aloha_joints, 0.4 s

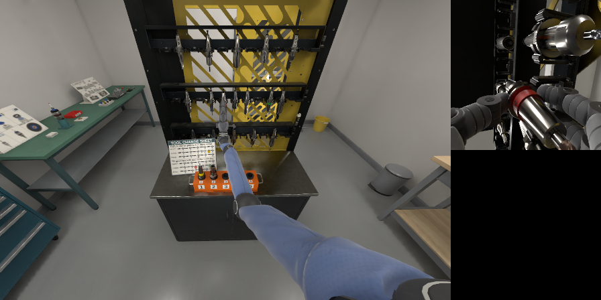R joints 44 -9 7 48 -18 66 152, 1103 -123 464, 38 -5 92, 92 -11 -38, 28, tips 0 -28 177, 15 23 176, -15 21 175. Torso joints 866. Base. Camera 145 -14 844, 78 -10 -62, -13 -99 0
[0.769, -0.153, 0.121, 0.831, -0.316, 1.147, 2.652, 0.18, 0.000, -0.028, 0.177, 0.015, 0.023, 0.176, -0.015, 0.021, 0.175, 0.866, 0.000, 0.000, 0.000]

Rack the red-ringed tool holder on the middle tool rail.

[0.798, -0.150, 0.131, 0.781, -0.312, 1.143, 2.655, 0.09, 0.000, -0.004, 0.168, 0.015, 0.007, 0.171, -0.015, 0.009, 0.171, 0.867, 0.000, 0.000, 0.000]
